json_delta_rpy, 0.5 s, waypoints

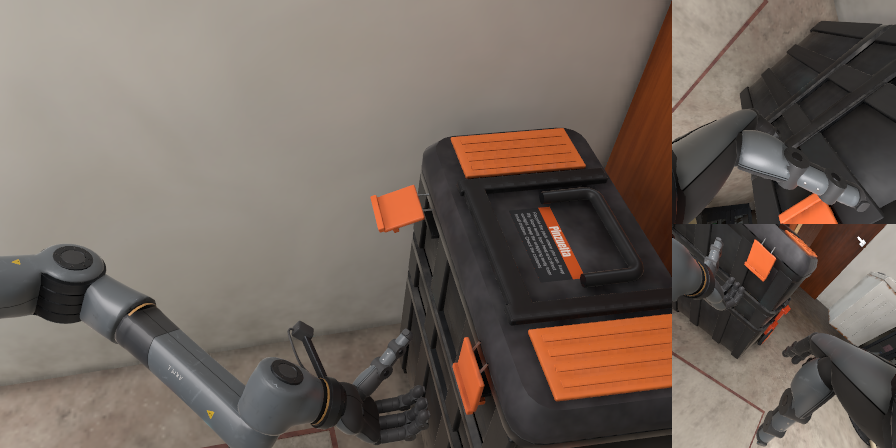R 592 -132 503, 0 0 -100, 100 0 0, 96, tips 17 -13 122, 29 106 124, 6 107 125, -18 107 121. L 800 92 448, 99 -6 10, -10 1 99, 48, tips 72 25 103, 23 -38 109, 6 -41 109, -12 -40 108. Camera 587 -332 1268, 14 68 -72, 98 -19 1

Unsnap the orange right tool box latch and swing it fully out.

{"right": {"position": {"x": 0.0, "y": 0.2, "z": 0.1}}, "left": {"position": {"x": 10.9, "y": -7.1, "z": 2.7}, "rotation": {"roll": 0.1, "pitch": 0.0, "yaw": 0.3}, "thumb": {"thumb_x": 0.1, "thumb_y": -0.1, "thumb_z": 0.0}, "index": {"index_x": -0.1, "index_y": -0.4, "index_z": 0.2}, "middle": {"middle_x": 0.0, "middle_y": -0.2, "middle_z": -0.2}, "ring": {"ring_x": -0.1, "ring_y": 0.1, "ring_z": 0.0}}}
